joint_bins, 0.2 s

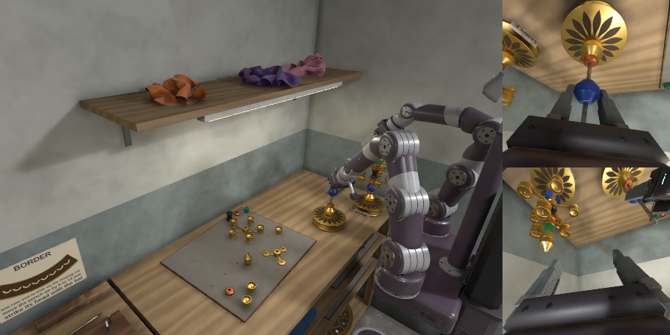R joints 15 -19 -6 121 1 47 -1, 372 -272 378, 59 -15 -79, 25 97 0, 94. L joints -38 19 1 116 -4 7 5, 447 -110 181, 49 -37 -79, 61 80 0, 45. Torso joints 595. Base. Camera -61 1011 843, 60 -67 -43, -74 -67 2

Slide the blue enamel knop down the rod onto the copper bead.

128 128 128 128 128 128 128 255 128 129 147 124 107 112 149 95 128 128 128 128
